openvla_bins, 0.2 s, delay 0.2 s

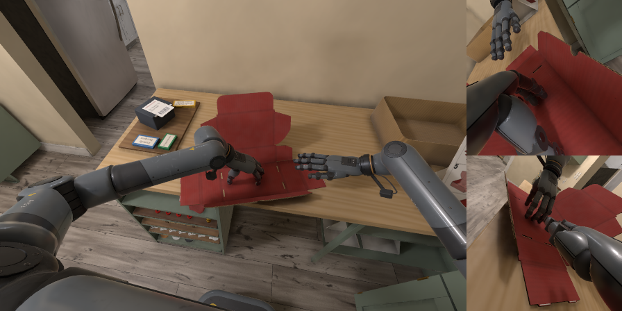R 298 85 682, -26 54 80, -89 -46 2, 28, tips 58 103 74, 33 143 96, 6 153 102, -22 144 97. L 37 89 696, 1 62 78, -100 6 -4, 79, tips 15 1 124, 28 -95 125, 6 -94 124, -17 -97 121. Base. Head 12 50. Camera 1408, 0 -64 -77

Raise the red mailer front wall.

140 117 152 126 132 124 75 128 128 128 128 128 128 128 128 128 128 128 128 128 128 128 128 128 128 215 128 128 128 128 128 128 128 128 128 128 128 128 128 128 128 128 128
